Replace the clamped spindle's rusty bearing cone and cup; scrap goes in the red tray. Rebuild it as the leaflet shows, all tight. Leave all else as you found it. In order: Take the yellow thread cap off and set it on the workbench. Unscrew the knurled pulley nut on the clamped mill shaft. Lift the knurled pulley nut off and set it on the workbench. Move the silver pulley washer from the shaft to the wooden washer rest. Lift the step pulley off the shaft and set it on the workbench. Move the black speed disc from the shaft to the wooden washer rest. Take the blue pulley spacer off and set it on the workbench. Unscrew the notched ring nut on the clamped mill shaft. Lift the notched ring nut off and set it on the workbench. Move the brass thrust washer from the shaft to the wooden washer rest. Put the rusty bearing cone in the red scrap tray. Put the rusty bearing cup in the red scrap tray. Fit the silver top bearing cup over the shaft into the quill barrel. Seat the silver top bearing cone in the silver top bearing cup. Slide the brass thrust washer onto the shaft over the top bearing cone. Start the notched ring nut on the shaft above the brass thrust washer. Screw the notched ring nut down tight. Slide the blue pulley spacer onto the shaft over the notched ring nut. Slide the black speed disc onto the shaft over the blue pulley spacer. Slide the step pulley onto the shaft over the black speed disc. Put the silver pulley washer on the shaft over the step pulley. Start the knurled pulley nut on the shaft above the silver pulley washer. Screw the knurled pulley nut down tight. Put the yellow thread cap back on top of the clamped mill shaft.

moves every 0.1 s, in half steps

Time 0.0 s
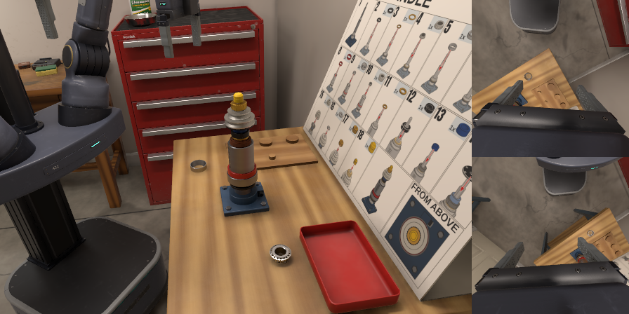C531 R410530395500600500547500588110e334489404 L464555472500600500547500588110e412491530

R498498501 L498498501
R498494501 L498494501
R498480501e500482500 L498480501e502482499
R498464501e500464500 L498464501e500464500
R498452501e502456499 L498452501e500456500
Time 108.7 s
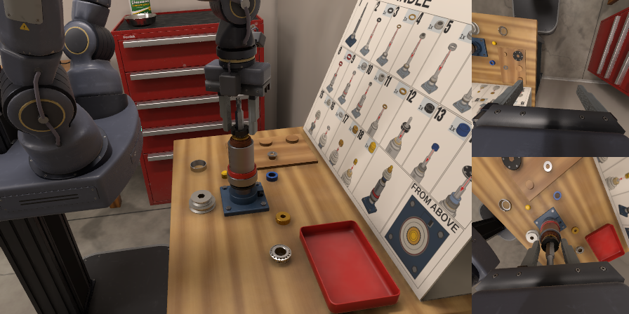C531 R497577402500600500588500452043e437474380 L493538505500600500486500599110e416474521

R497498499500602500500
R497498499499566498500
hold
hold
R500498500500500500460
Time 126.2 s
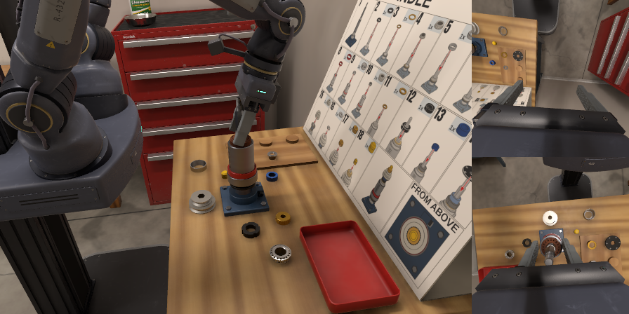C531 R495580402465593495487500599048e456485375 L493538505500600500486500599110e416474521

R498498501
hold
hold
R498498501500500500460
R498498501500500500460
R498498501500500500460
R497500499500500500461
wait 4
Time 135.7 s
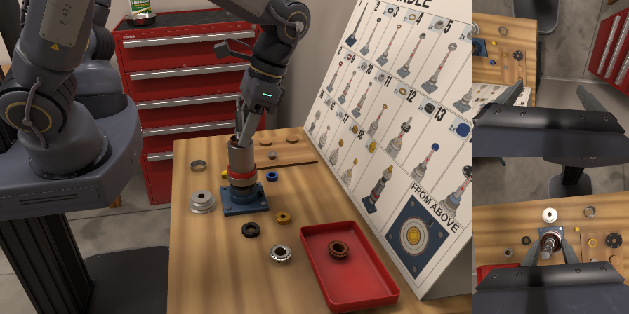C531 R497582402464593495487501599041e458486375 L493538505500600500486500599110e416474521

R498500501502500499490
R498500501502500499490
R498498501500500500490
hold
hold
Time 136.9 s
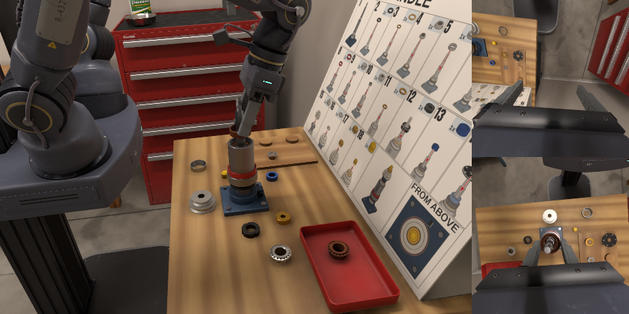C531 R498575402465593495487500599040e456485375 L493538505500600500486500599110e416474521

R497432499
R498430501
R498428501
R497428499
R503430492500498500500
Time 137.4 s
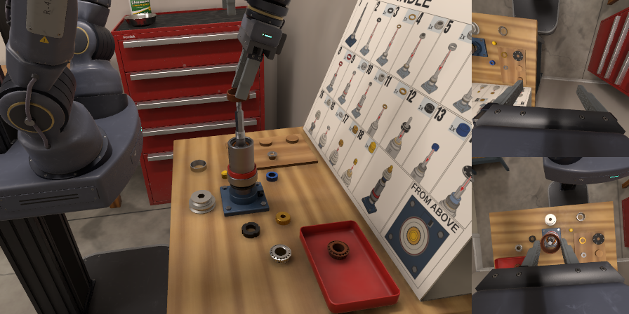C531 R498556402465593495487500599040e449480375 L493538505500600500486500599110e416474521

R510436483500494500500
R526458462500486500500
R544480437500478500500
R554508420500476500500
R555528418500476500500
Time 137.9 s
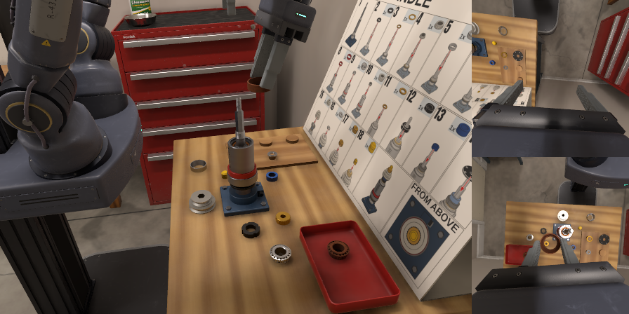C531 R509550387466593490471499596040e452483374 L493538505500600500486500599110e416474521

R553550423498474501500
R548568431497474499500
R545580435499472498500
R542580438499474498500
R541580441499474498500
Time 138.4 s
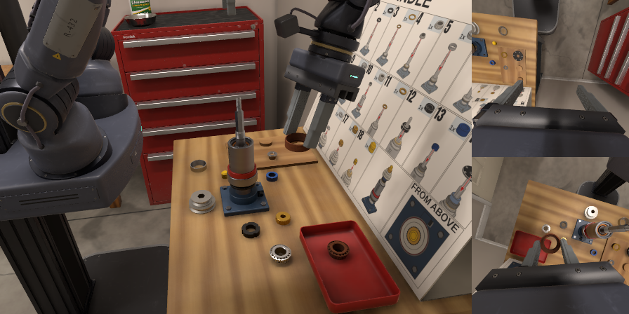C531 R522569369469593482449500586040e464492371 L493538505500600500486500599110e416474521

R543580440499474498500
R543582440499474498500
R543580440499474498500
R543578440500474500500
R542578442500474500500
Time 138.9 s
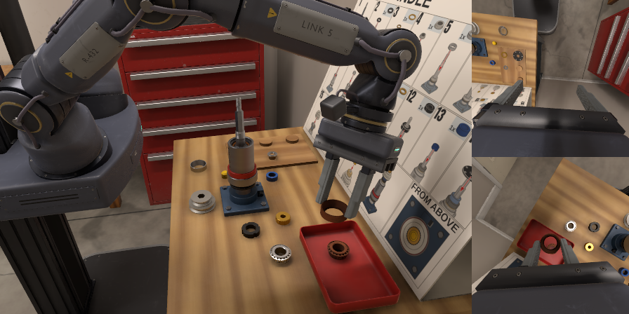C531 R533589354473593475431499572040e475507367 L493538505500600500486500599110e416474521

R538582448499474498500e531568481
R532582457499474498500
R520566475501474497500
R508544493501476497500
R501520502499484498500
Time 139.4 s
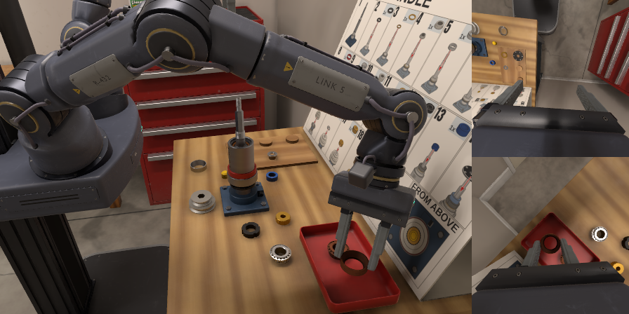C531 R540609345481593470415500553040e480520364 L493538504500600500486500599110e416474521

hold
hold
R498498501
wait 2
R498508501
R498518501
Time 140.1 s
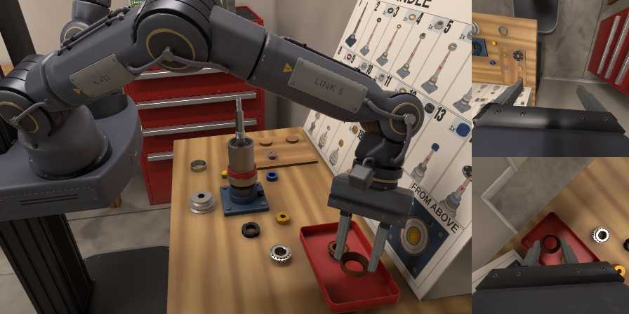C531 R540609345481593469415500552040e481520364 L493538504500600500486500599110e416474521

R498526501
R498528501
R498524501
R498518501500500500513
R498508501
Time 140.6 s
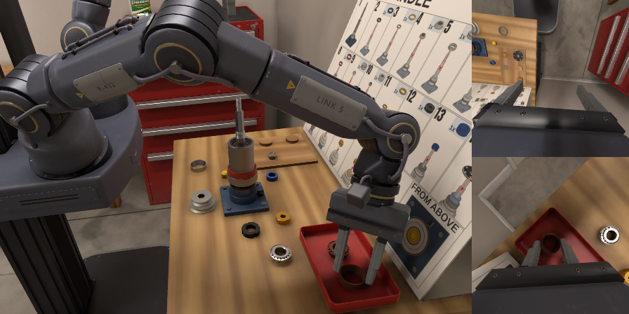C531 R540617345481593469415500552040e482524364 L493538504500600500486500599110e416474521

hold
hold
hold
hold
R496480501500504500500
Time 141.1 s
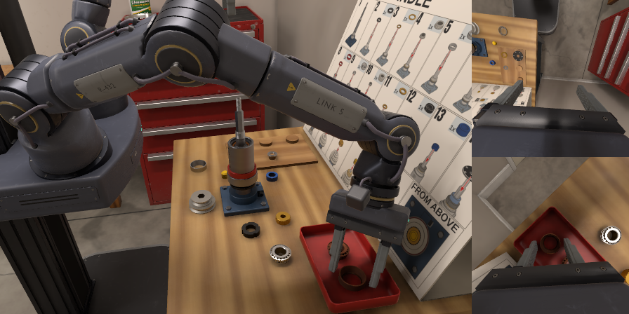C531 R540617345481593469415500552053e482525364 L493538504500600500486500599110e416474521

R496458501500510500500
R498428501499512498500
R498404501499512498504
R496390501500504500500
R496386501
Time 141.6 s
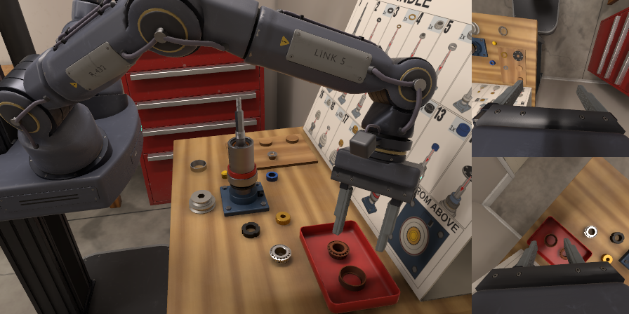C531 R540594345479593471419501558057e478515365 L493538504500600500486500599110e416474521

R498384501500496500500
R498388501500494500500
R498386501500494500500
R497386503500494500500
R487394516501494502500
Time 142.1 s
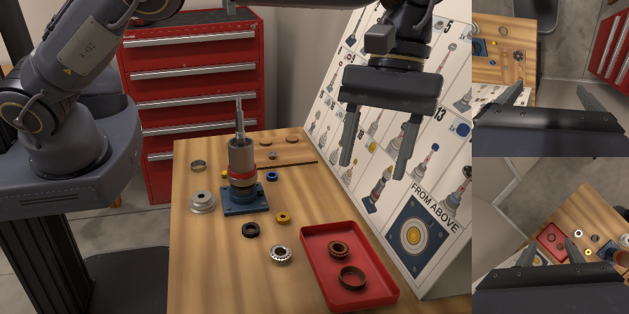C531 R540566346481594470416501555057e473504368 L493538504500600500486500599110e416474521

R472406533
R454432557500502500500e460450507
R439460578500510500500
R432484588498514501500
R431496592500516500500
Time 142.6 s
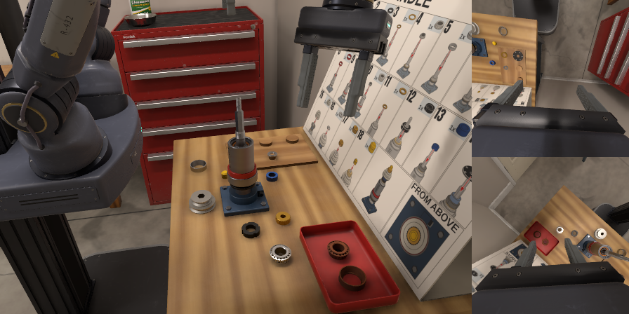C531 R526551364479593470419501559057e462491371 L493538505500600500486500599110e416474521

R430500595500518500500
R428500594500518500500
R428500594501518502500
R428500594503518501500
R429500593503518501500
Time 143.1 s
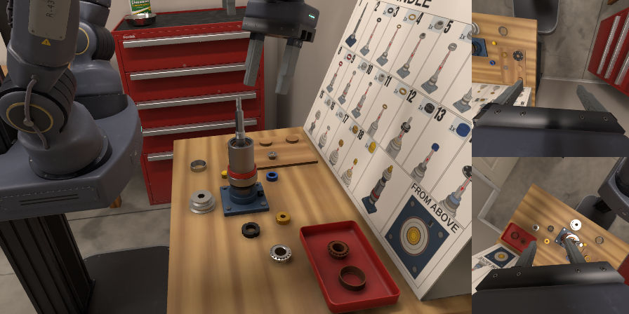C531 R506551389475593474430501571057e451482374 L493538505500600500486500599110e416474521

R429500593500518500500
R428500595500518500500
R431500592503518501500
R431500592503518501500
R431500592500518500500
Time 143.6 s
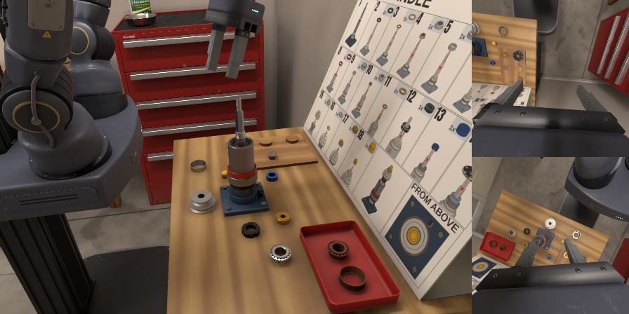C531 R489551411471593479441500581057e445477378 L493538505500600500486500599110e416474521

R430500595500518500500
R429504593503518501500
R438526581503518501500
R446552569501518502500
R465582546500518500500
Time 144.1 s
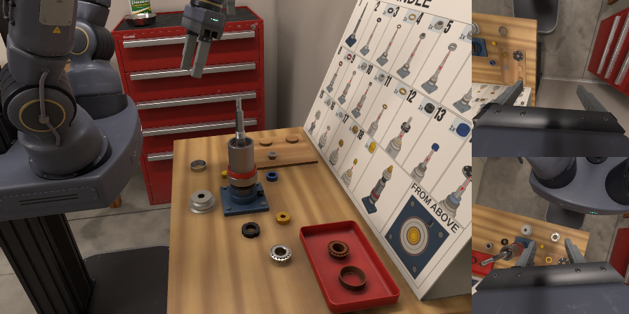C531 R471559435468593484457501590057e445476385 L493538505500600500486500599110e416474521

R483600522502518499500e541518516
R492610507502518499500
R496612501502516499500
R500610500502516499500
R498610501502518499500
